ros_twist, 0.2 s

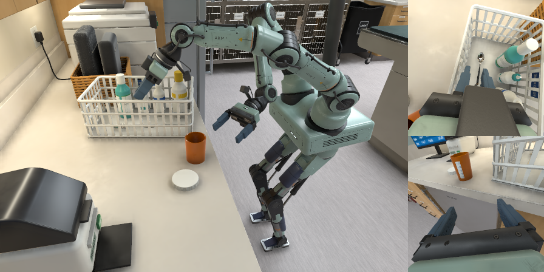R 372 214 1, 80 51 -33, 54 -84 1, 94. L 647 153 140, 63 -4 -78, -13 -99 -6, 28. Camera 602 943 489, -17 -82 -55, -98 20 1

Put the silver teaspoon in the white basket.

right_twist: {linear: {x: 0.000, y: 0.000, z: 0.000}, angular: {x: 0.00, y: 0.00, z: 0.00}}
right_gripper: {position: 0.094}
left_twist: {linear: {x: -0.135, y: 0.165, z: 0.102}, angular: {x: -0.02, y: 0.34, z: -0.03}}
left_gripper: {position: 0.028}
